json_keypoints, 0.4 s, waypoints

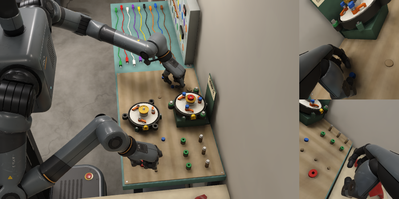R 429 -279 116, 0 0 -100, 100 1 0, 12, tips 18 26 108, 26 66 109, 6 43 75, -13 40 66. L 600 188 10, 0 0 -100, -82 57 0, 10, tips 17 -28 107, 26 -65 109, 6 -44 75, -13 -41 67. Base. Camera 367 -922 1148, 7 67 -74, 99 -10 1
{"right": {"points": [429.0, -278.8, 236.2, 412.9, -279.1, 116.3, 444.9, -278.8, 116.2], "thumb": [17.5, 26.0, 107.9], "index": [25.7, 65.8, 109.4], "middle": [5.6, 43.4, 74.5], "ring": [-13.1, 40.1, 66.4]}, "left": {"points": [600.5, 187.8, 130.1, 587.6, 196.3, 10.1, 612.6, 179.0, 10.1], "thumb": [17.4, -27.5, 107.5], "index": [25.6, -65.2, 109.0], "middle": [5.6, -43.7, 74.7], "ring": [-13.1, -40.5, 66.8]}, "base": [0.0, 0.0, 0.000]}

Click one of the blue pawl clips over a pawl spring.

{"right": {"points": [429.1, -278.8, 236.2, 412.9, -279.1, 116.2, 444.9, -278.8, 116.2], "thumb": [17.6, 26.1, 107.9], "index": [25.8, 65.7, 109.4], "middle": [5.6, 43.6, 74.2], "ring": [-13.4, 40.9, 65.7]}, "left": {"points": [600.6, 187.8, 123.0, 588.8, 195.5, 3.0, 611.6, 179.8, 2.9], "thumb": [17.4, -30.5, 107.5], "index": [25.6, -62.2, 109.0], "middle": [5.6, -44.4, 74.8], "ring": [-13.1, -40.5, 67.2]}}
